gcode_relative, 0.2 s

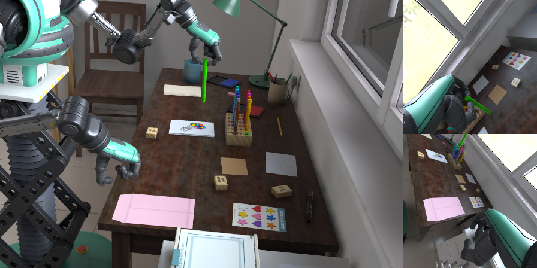R 347 -401 200, 0 0 -100, 76 65 0, 14, tips 18 26 107, 17 67 108, 7 44 74, -10 40 66, -21 39 60. L 513 86 339, 7 12 -99, -98 20 -4, 2, tips 18 -34 106, 19 -57 108, 7 -44 64, -10 -42 57, -22 -41 52. Base. Camera 543 -1279 780, -2 90 -44, 100 6 8

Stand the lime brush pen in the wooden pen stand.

T1 G91 G1 X0.0 Y0.0 Z0.0 A0.0 B0.0 C0.0 S14.5
T2 G91 G1 X34.1 Y31.1 Z6.0 A-2.4 B0.3 C-0.9 S0.6
